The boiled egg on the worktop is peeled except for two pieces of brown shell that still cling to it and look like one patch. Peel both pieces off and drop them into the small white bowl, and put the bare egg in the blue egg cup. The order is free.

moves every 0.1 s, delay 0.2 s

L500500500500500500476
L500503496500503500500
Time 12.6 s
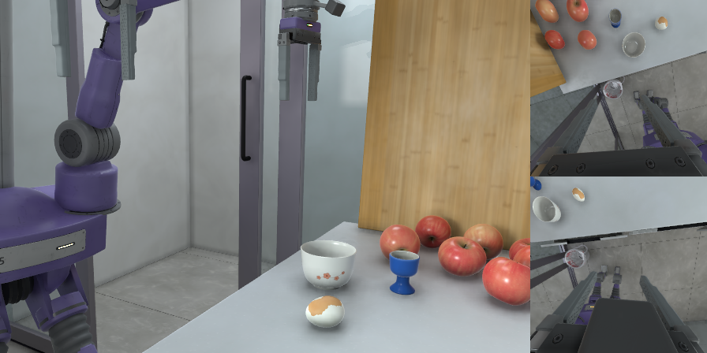C510 R443495407500600500435500424080e353446456 L514501480500600500435500424080e420449521

L500507491501508499500
L500514482502515498500
L500521472502523497500
L500527464504530496500
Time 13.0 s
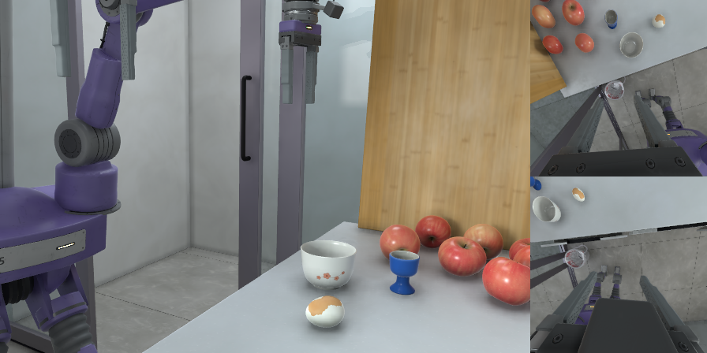C510 R443495407500600500435500424080e353446456 L514503478501600501429501430056e420449520

L499531458505535496500
L499534454506538496500
L500534453507539497500
L500534454507538497500
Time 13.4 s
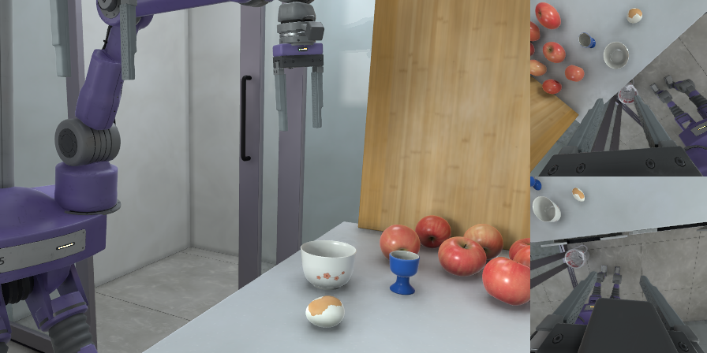C510 R443495407500600500435500424080e353446456 L514516461508600505405509470056e422451516

L500535454508538498500
L499535454509538498500
L499534453510538499500
L499534454511538499500
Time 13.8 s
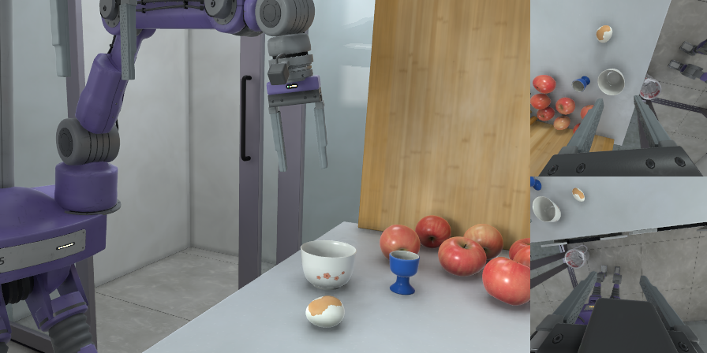C510 R443495407500600500435500424080e353446456 L514531441516598510405513529056e427457505

L500534454512537499500
L500534454512537500500
L500534454513537501500
L501534462511531501500
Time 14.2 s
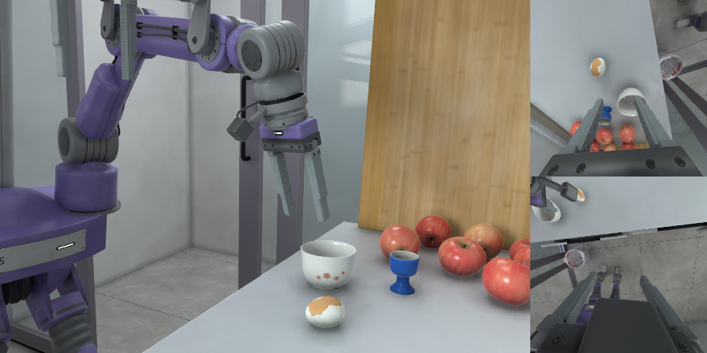C510 R443495407500600500435500424080e353446456 L514546421525596516436503577056e432469491

L503534473509523501500
L505528486505514500500
L506520496502506500500
L504512501
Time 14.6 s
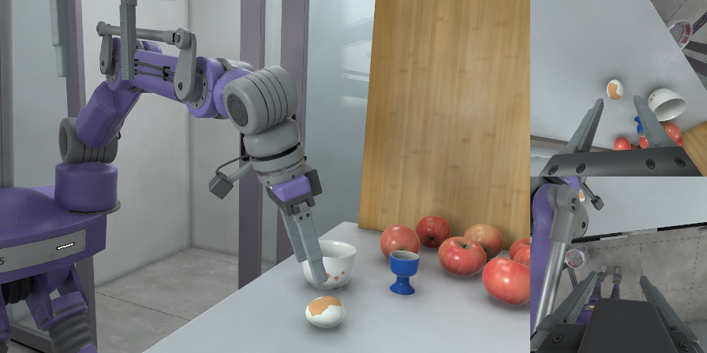C510 R443495407500600500435500424080e353446456 L515561406530593520473488596056e435486478

hold
hold
hold
hold
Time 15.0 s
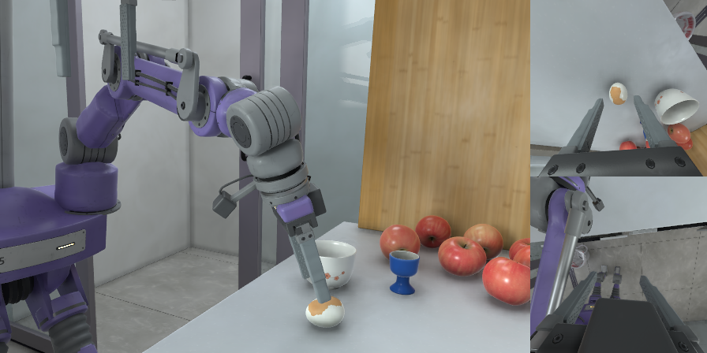C510 R443495407500600500435500424080e353446456 L517565406531593520476488596056e437490476

L502507500
L504515501500501500497
L506521503
L507523504
L506521504500500499497
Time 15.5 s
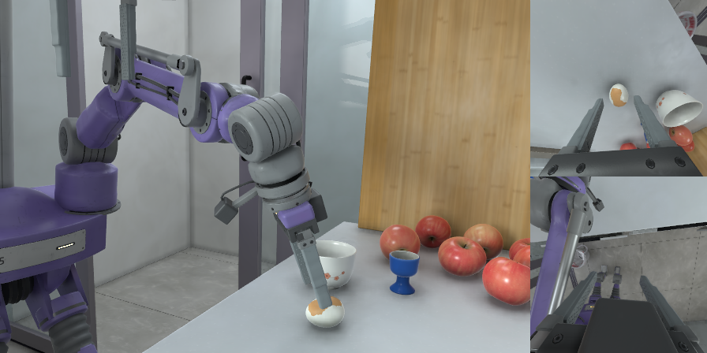C510 R443495407500600500435500424080e353446456 L517568406531593519477488596056e437491476

L505515503
L503508501
hold
hold
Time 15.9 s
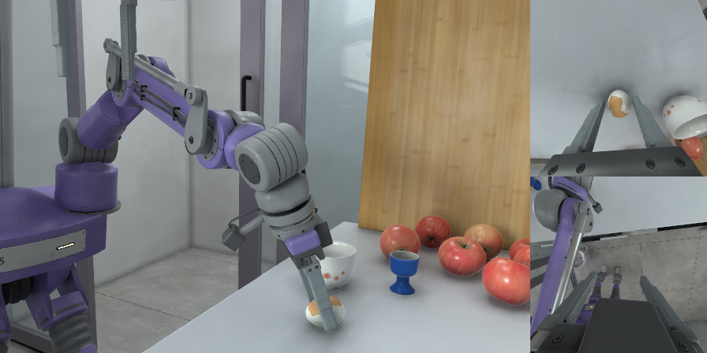C510 R443495407500600500435500424080e353446456 L520577408532593519477488597050e439494476

L500500500500500500497
hold
L500500500500500500497
hold
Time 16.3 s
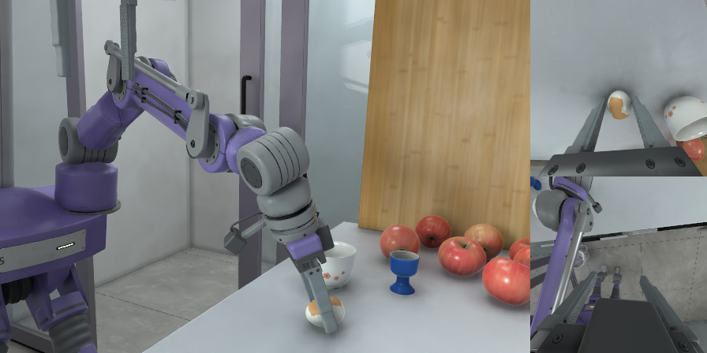C510 R443495407500600500435500424080e353446456 L520578408532593519477488597047e439494476

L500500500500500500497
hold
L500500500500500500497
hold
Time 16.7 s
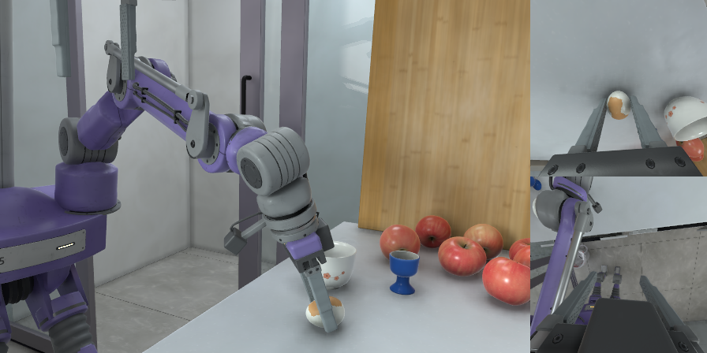C510 R443495407500600500435500424080e353446456 L520578408532593519477488597042e439494476

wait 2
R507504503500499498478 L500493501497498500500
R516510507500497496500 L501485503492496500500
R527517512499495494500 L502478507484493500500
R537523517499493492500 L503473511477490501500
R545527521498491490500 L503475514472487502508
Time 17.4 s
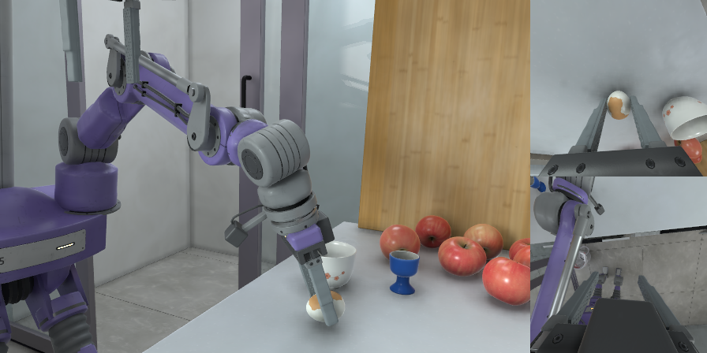C510 R446497409503600500437502423066e353446456 L520575408531594515474493596041e439490478

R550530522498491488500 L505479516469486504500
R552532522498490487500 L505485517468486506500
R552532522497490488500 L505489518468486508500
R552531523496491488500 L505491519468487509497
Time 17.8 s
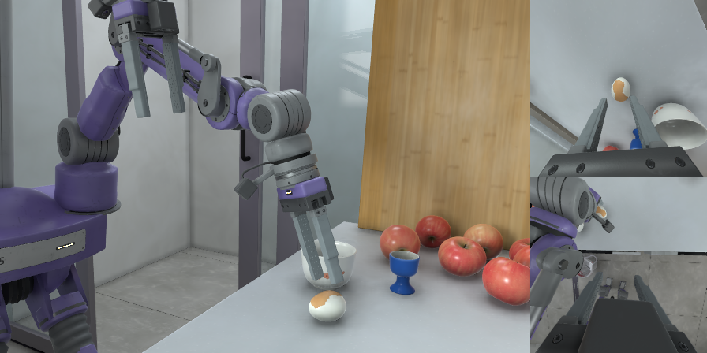C510 R465508417517598499447508415058e357447456 L522564414530594483457529585042e435470493

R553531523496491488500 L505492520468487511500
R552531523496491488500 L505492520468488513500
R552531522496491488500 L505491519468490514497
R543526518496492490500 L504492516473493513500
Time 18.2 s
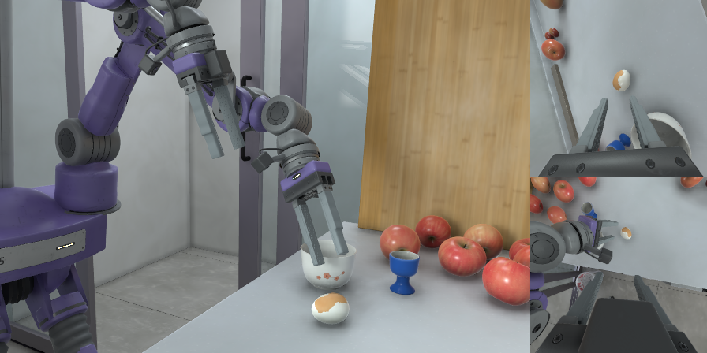C510 R487522428535594498462512408058e366450456 L524560422526580445436557552037e434461506

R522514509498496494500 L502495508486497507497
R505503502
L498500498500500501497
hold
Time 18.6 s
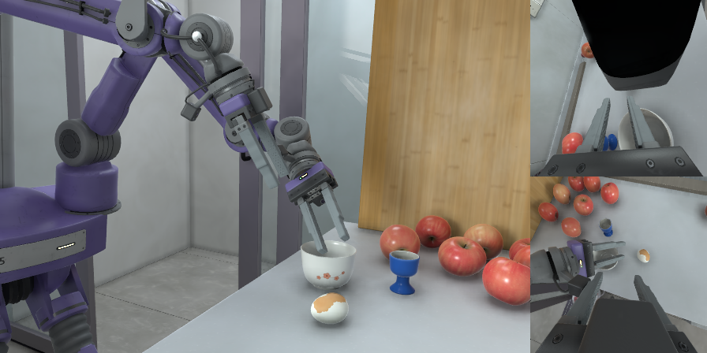C510 R504533435547588497473511404058e375455456 L526557429523559423423559523031e437461511

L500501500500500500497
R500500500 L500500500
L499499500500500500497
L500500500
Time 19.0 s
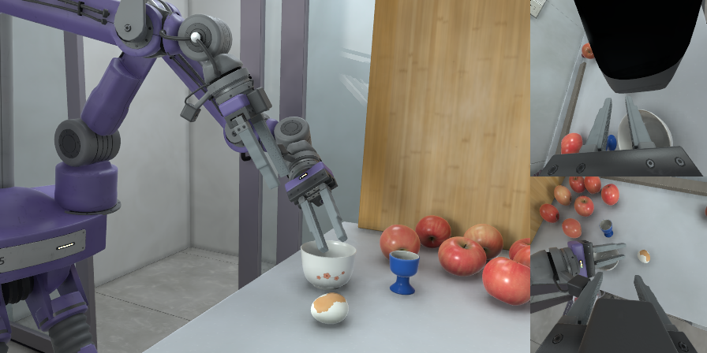C510 R505533435548588498473512404058e375455456 L526557429522559422422559522025e438461511

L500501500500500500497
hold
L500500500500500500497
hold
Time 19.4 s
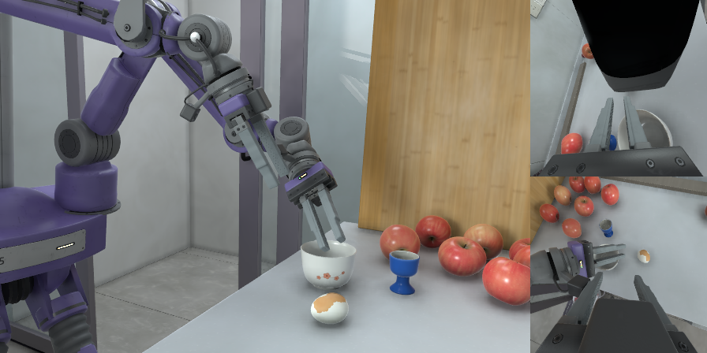C510 R504533435548588498473512404058e375455456 L526557429522559422422559522019e438461511

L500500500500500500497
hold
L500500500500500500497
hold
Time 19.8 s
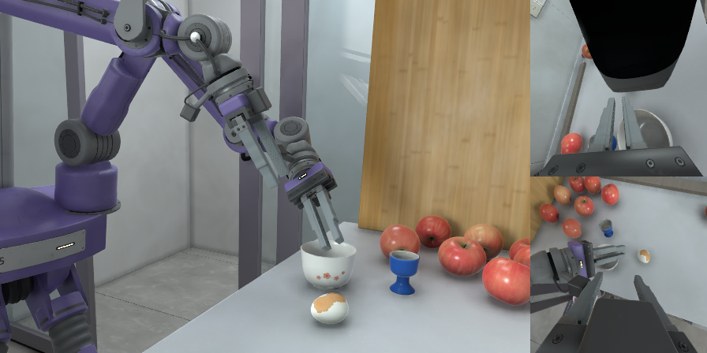C510 R504533435548588498473512404058e375455456 L526557429522559422422559522013e438461511

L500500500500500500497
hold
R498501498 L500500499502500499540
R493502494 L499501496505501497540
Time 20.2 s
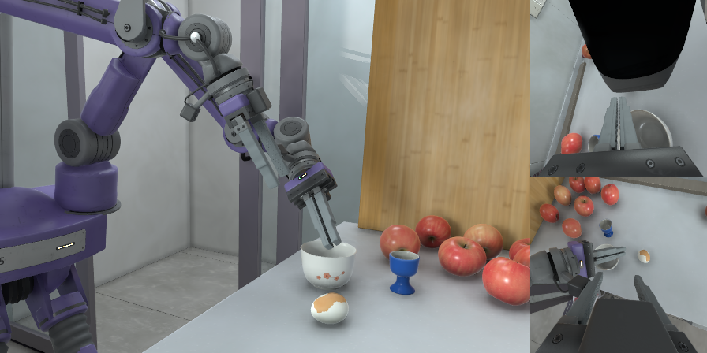C510 R504533435548588498473512404058e375455456 L525557429522559422422559522003e437461511

R486503489 L498503493511503495540
R477504484 L496506489517505493540
R469505478 L495507485523507491526
R462507472 L494508482530509490500
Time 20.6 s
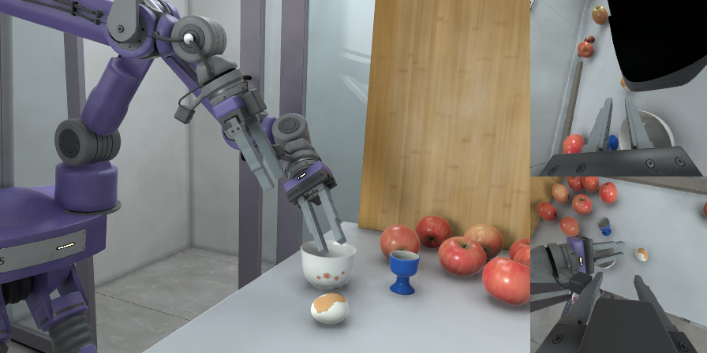C510 R502533433548588498473512404058e373454456 L525557428523562425424560527022e436461510

R458509469 L493508480534511489500
R457509468 L493508480536512490500
R460508470 L493508481536513492500
R465507474 L494507481536514494500
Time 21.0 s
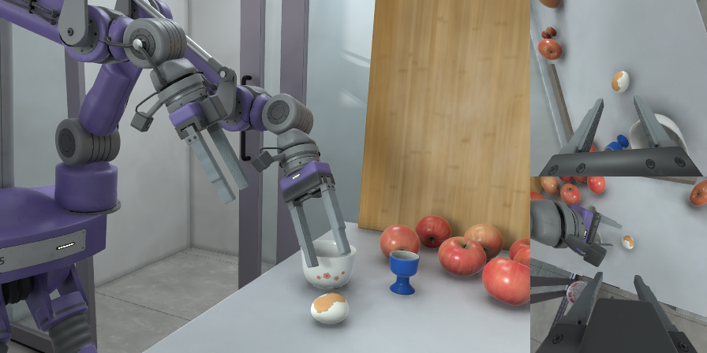C510 R488536423548588498473512404058e363449455 L523561421525584451437552557056e433462503

R472506480 L495505483534514496500
R481504486 L495504485529512498500
R489503491 L496503488523509499500
L497502492515506499500
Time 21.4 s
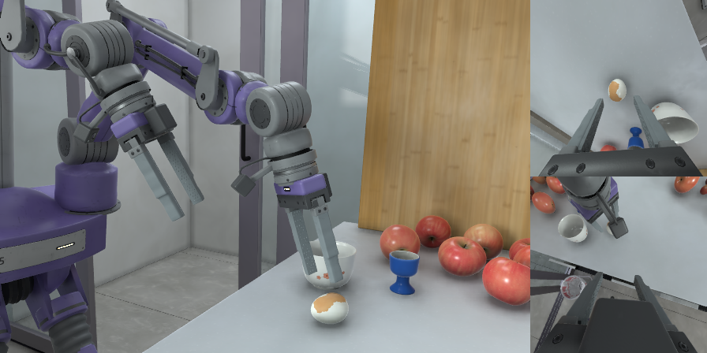C510 R472539411548588498473512404058e355446455 L520564412528596495456517588056e436476487

R499500499 L498501496509503500500
hold
hold
L500501500500500500500
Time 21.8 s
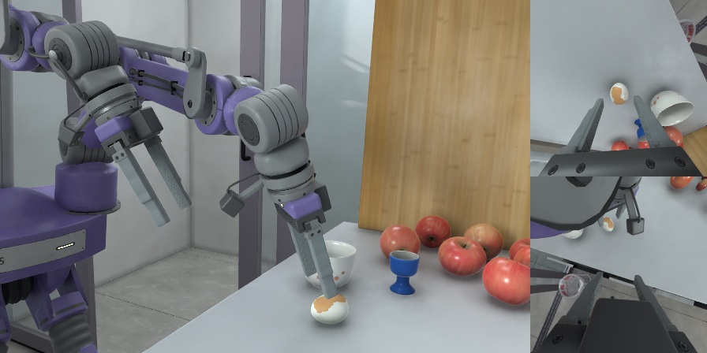C510 R468540407548588498473512404058e354446455 L518565407530593522468489594056e438491476

hold
hold
L503507502
L505515503500500500497
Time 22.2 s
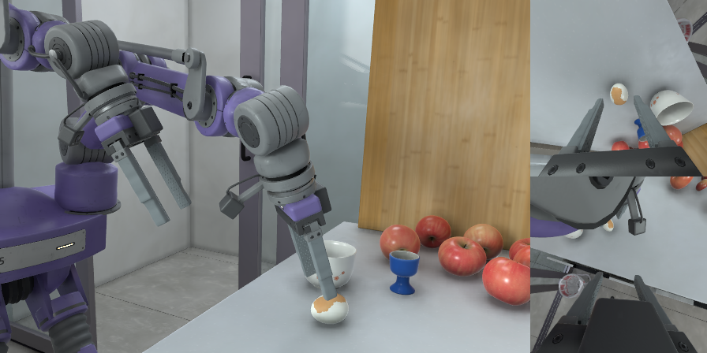C510 R468540407548588498473512404058e354446455 L518565407530593522468488594056e438492476

L507521505
L508523505
L507521505500500500497
L505516504
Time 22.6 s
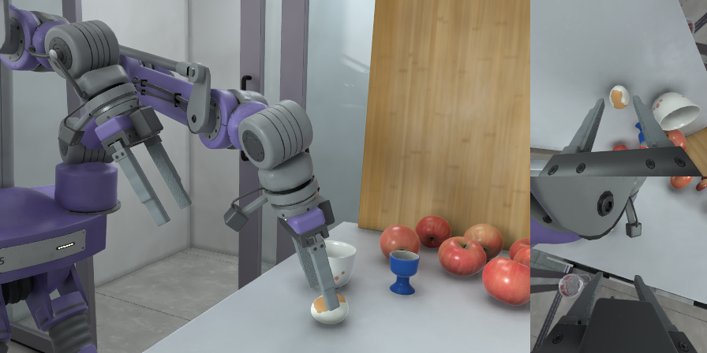C510 R468540407548588498473512404058e354446455 L520570409530593522468488594053e439494476

L503508502
L501503501
hold
L500500500500500500497
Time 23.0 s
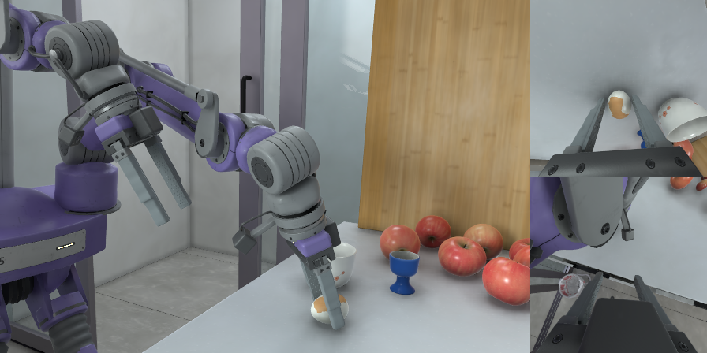C510 R468540407548588498473512404058e354446455 L522577410530593522468487594050e441496476

hold
L500500499500500500497
hold
L500500500500500500497
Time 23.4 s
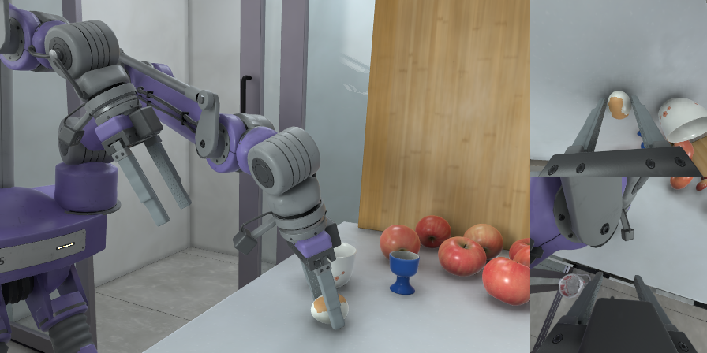C510 R468540407548588498473512404058e354446455 L522577410530593522468488594047e441496476

hold
L500500500500500500497
hold
hold
hold
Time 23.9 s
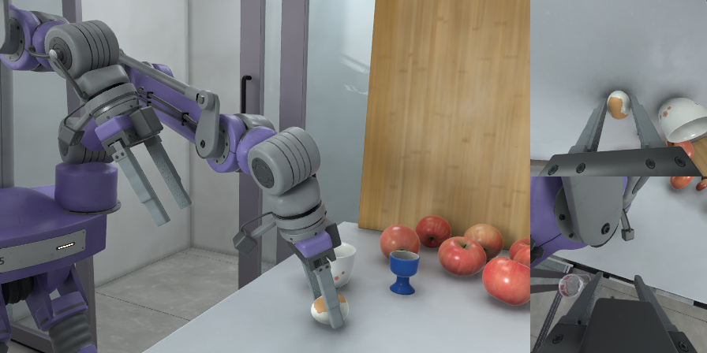C510 R468540407548588498473512404058e354446455 L522577410530593522468487594041e441497476

L500493501496499500500
L500485503492497500500
L501477506485494500500
R500500501 L502473509477491500500
R504498504 L503475513472488501500
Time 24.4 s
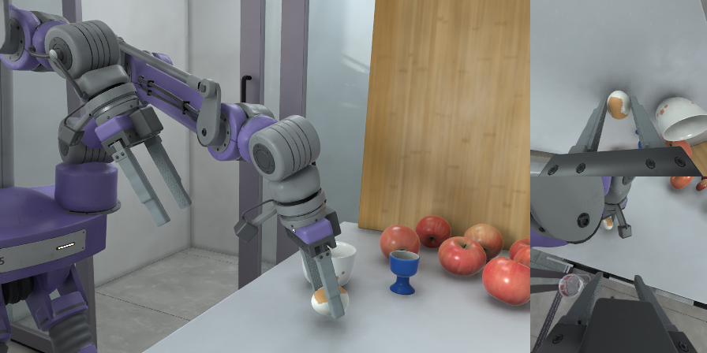C510 R468540407548588498473512404058e354446455 L522575411529594518466493594041e440491478

R510496508 L503479515469487503500
R517494512499499499500 L503485516468487505500
R523491517499499498500 L503489517468487507500
R529488523499499498500 L504491517468487508500
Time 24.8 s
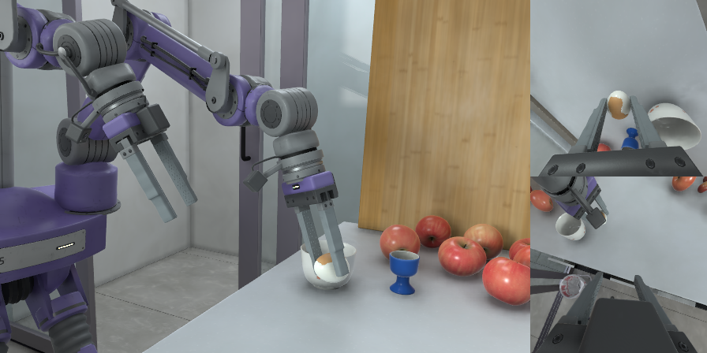C510 R471539409548588497473512404058e355446455 L524563417528594479449533579041e436470493

R534487527499498498500 L504491517468488510500
R538486528499498498500 L503491518468490511500
R539486529499499498500 L503491518468491512500
R540489529499499497500 L503490518469492514500
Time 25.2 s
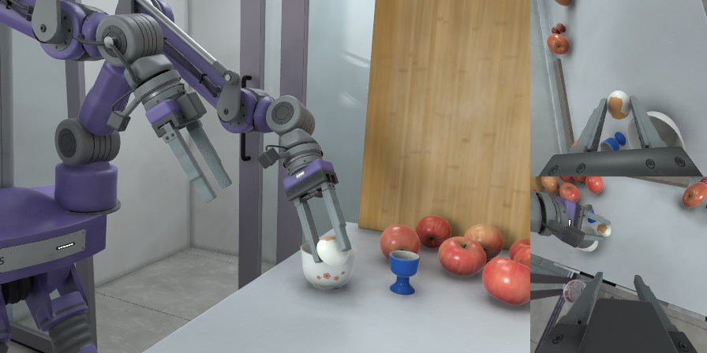C510 R484534420551586497476511403058e359447455 L525559424525578442431556545041e434461506

R541493528499498497500 L503490518469493515500
R541502526499498498500 L503493517472495514500
R541511523499499498500 L503498515476497513500
R538522516500499498500 L502502510483499510500
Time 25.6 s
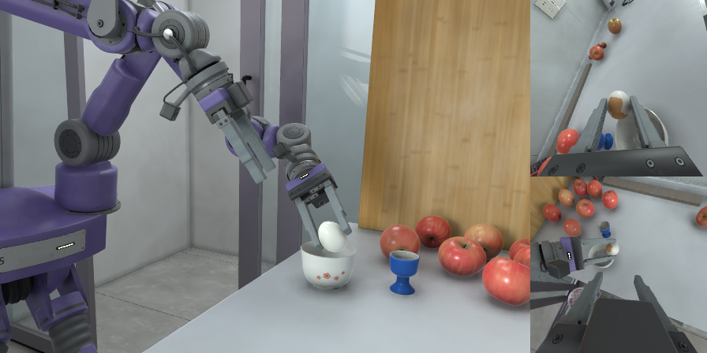C510 R501530433553585497479510403058e368451456 L526555433521548415416554510041e439462513

R532529511 L501505506489499506500
R524530506500499499500 L500504503495500503500
R516526502
R510520500
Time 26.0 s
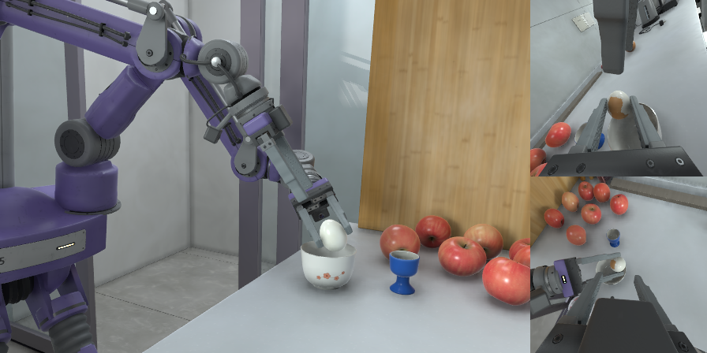C510 R517540440555584497480510403058e382459456 L527557437519530406410544496041e448469514

R506513500
R502506500
hold
R500500499
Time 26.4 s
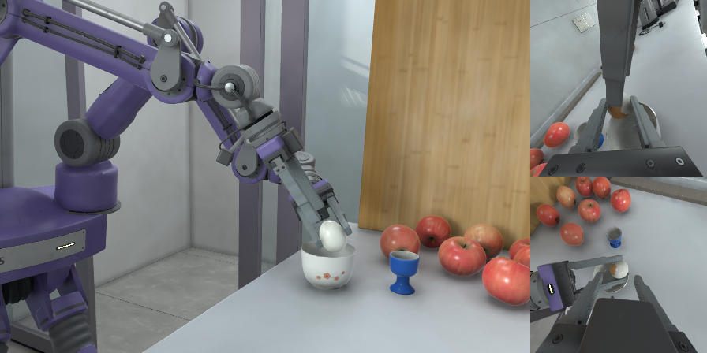C510 R521548440555583497480510402058e388464456 L527557437518529406410543497041e448470514

hold
hold
hold
R503506500500501500497
R507513499
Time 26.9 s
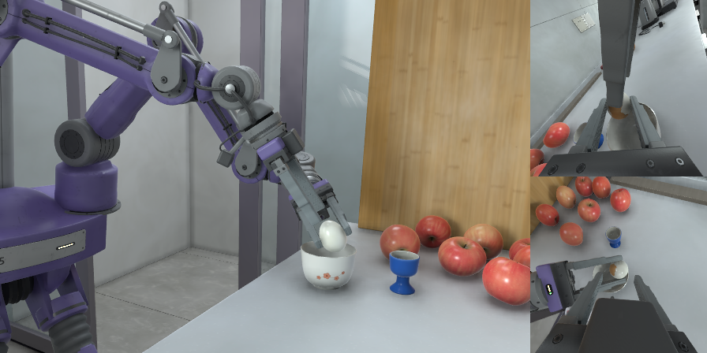C510 R521548440555583497480510402058e389465456 L527557437518530406410543497041e448470514

R511517499500500499500
R512518499
R511516499500500500497
R508512500
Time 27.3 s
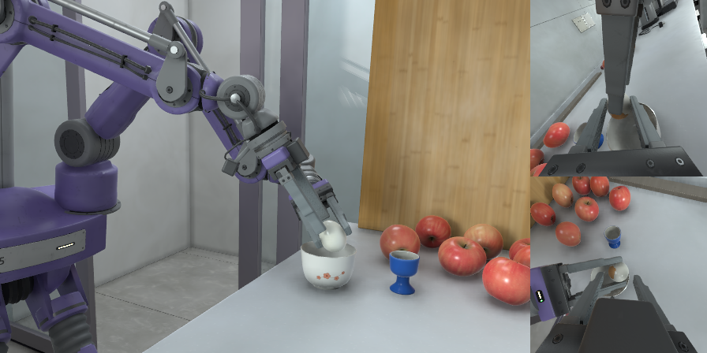C510 R524553439556583497480510403055e392468456 L527557437518530406410543497041e448470514

R504507500500500500497
hold
R500500500500500500497
R500500500500499500500
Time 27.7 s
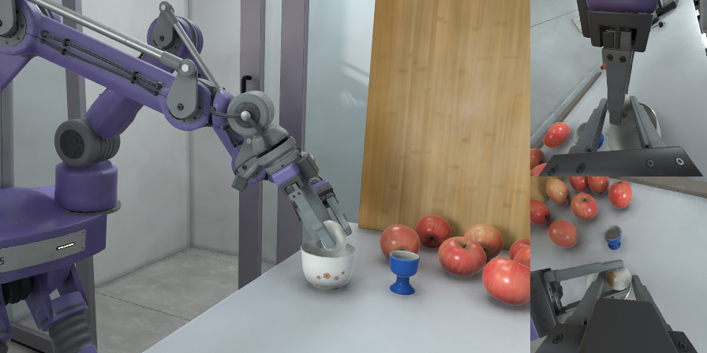C510 R527558439556583497480510403049e396472455 L527557437518530406410543497041e448470514

R501500500499498500497
R500500500498497500500
R500500500497494500497
R500500500496491500500
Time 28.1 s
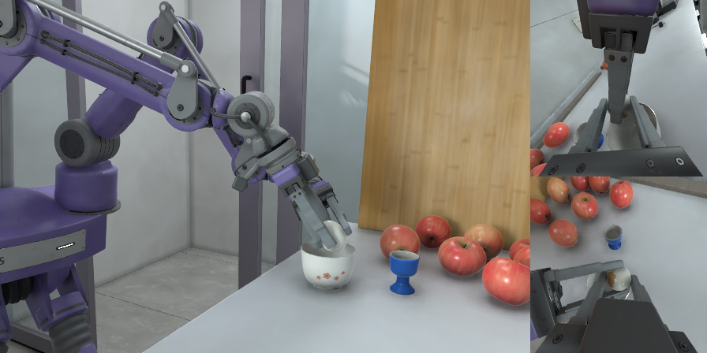C510 R527558439556583498481510402044e396472455 L527557437518530406410543497041e448470514

R500500499494488500500
R500500500493487500509
R500500500494488500500
R501499500495490500500
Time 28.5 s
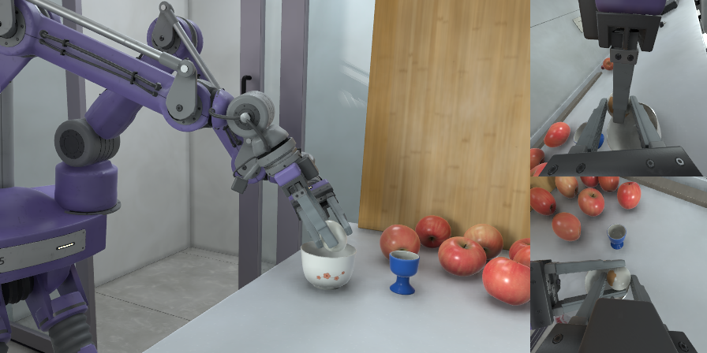C510 R527558439556583499491505401043e396472455 L527556437518529406410543496041e448470514

R500500500497494500500
R500500501501497500500
R501500501510493502500
R502500501518487503497
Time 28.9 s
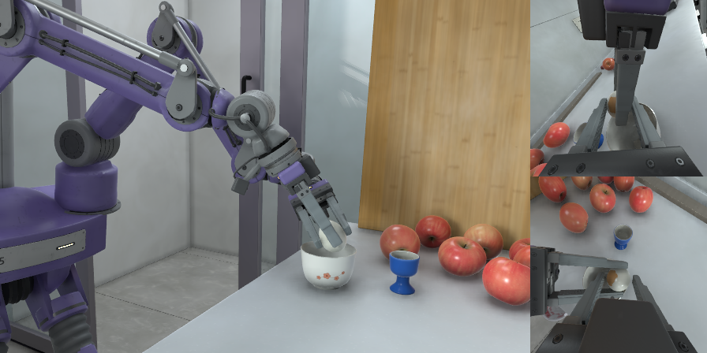C510 R527558439556583501508496400052e396472454 L527557437518530406410543497041e448470514

R503500500518487502500
R502499501514489501500
R500499501508494500497
hold
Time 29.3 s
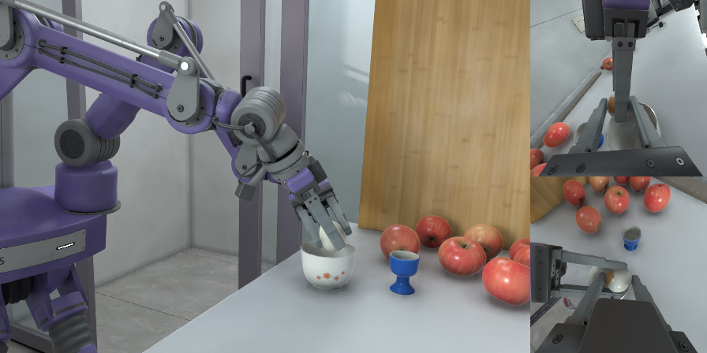C510 R528558440552583522520514403049e399479449 L527557437518530406410543497041e448470514

R500500500501500500497
R500500500500501500500
R500500500501502500500
R500500500502503500500
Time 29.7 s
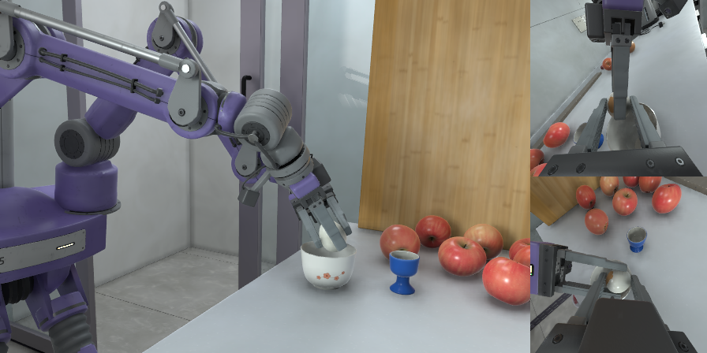C510 R528558440549580534527523407045e401482447 L527556437518530406410543497041e448470514

R500500500503507500497
R500500500505511500508
R500499500506511501500
R500500500504507501500
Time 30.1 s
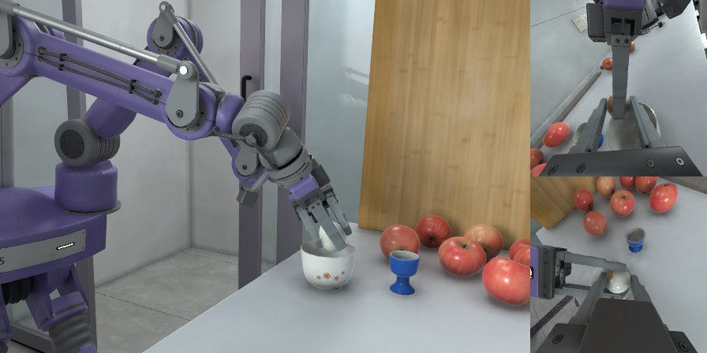C510 R528558440552579533522526406043e400480447 L527557437517530406410543497041e448470514

R500500500498497500500
R499500501493486500515
R499500501490479500500
R499500500490480500500
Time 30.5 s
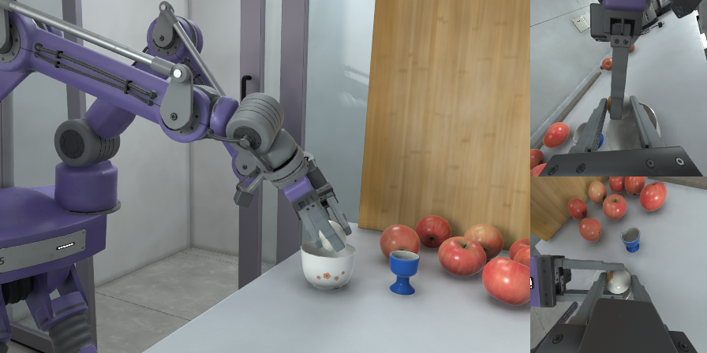C510 R528558440555577532513530406044e399479447 L527557437517530406410543497041e448470514

R500500500494488500500
hold
R500500500500499500500
hold
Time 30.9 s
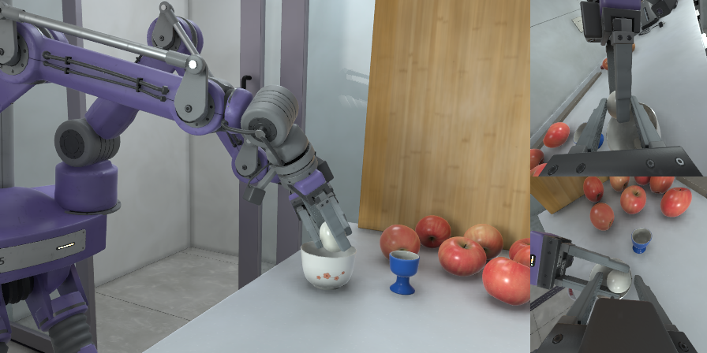C510 R528558440545582535538517409059e402484446 L527557437518530406410543497041e448470514

hold
R496494497
R492486494 L501499500
R487475490499500501500 L505496500500498502500
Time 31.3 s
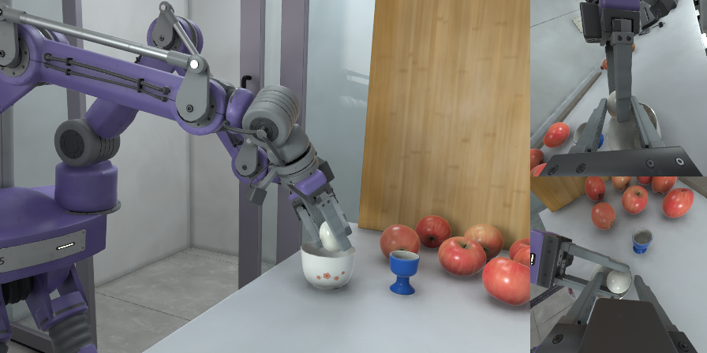C510 R528558440545582535539517410059e402484446 L527557437518530406410543497041e448470514

R484466488498500503500 L511493501500496505500
R486461490495500506500 L521491501501494510500
R491462493493500509500 L532492501502491514500
R495471496494500509500 L542496501502488518500
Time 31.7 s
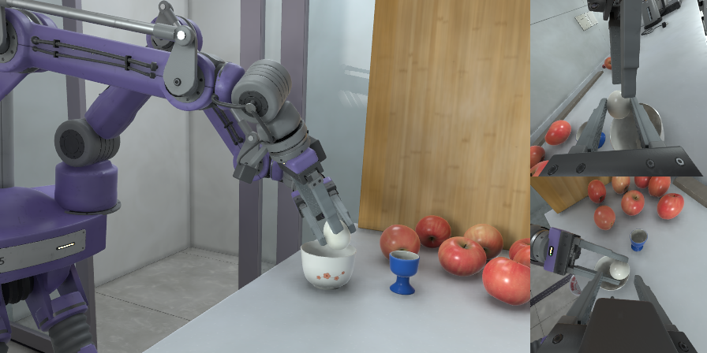C510 R523548436543584534539517409059e398478446 L529555437519530407409540494041e448469515

R497481498495500506500 L548500501502486520500
R498491499497500503500 L544503501502486518500
L535506501501488514500
L524507501500491510500
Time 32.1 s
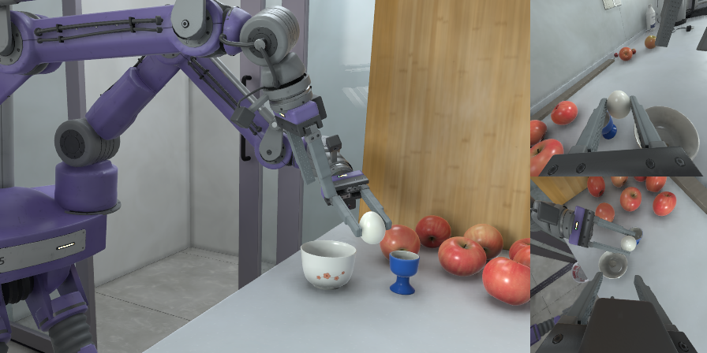C510 R520535434534590527537513408059e400480447 L544553438525537410404520482041e451472515

L515507501500495506500
L506505500500498502500
L501502500500499500500
hold
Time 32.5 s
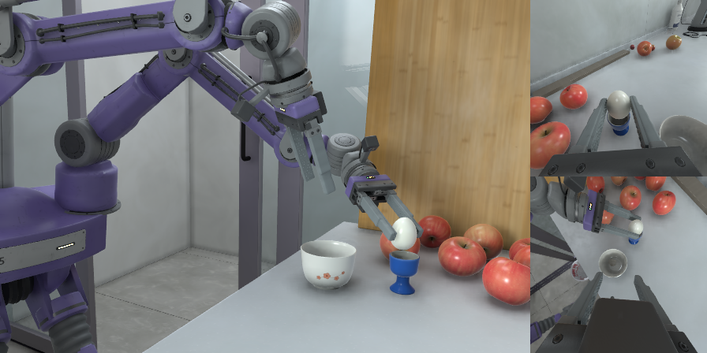C510 R520534434532591525537512408059e400480447 L557555438530544415406501467041e455477514

hold
L501506499
L501513499
L500514499
